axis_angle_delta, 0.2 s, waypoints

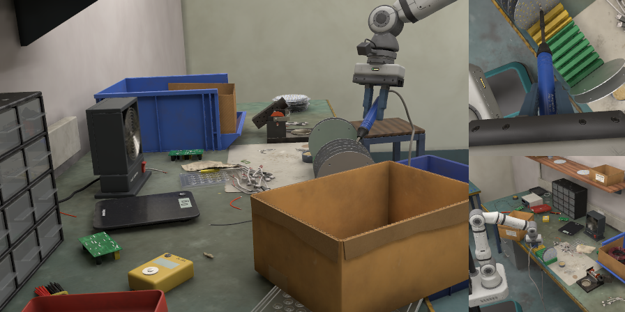R 431 46 917, 8 27 -96, 96 -28 1, 22. Camera 250 1390 1201, 36 -89 -27, -93 -36 -5

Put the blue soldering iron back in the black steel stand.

position: 0.0 0.1 0.0; rotation: 0.84 0.19 0.51 0.6; gripper: 0.0
